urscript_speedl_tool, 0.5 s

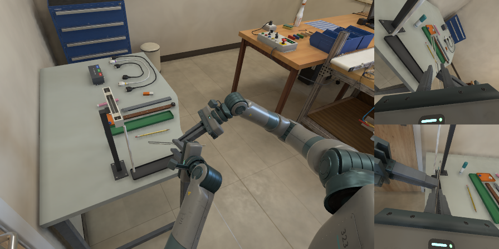R -2 636 593, -77 59 -22, -28 -1 96, 8. L -26 629 565, -37 41 83, 16 -86 49, 26. Camera 772, 2 67 74, 100 -3 0

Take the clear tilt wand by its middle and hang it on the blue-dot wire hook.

speedl(in_tool([0.000, 0.000, 0.000, 0.00, 0.00, 0.00]), a=5) # right
rq_move(255) # right
speedl(in_tool([0.000, 0.000, 0.021, 0.00, 0.00, 0.00]), a=5) # left
rq_move(203) # left
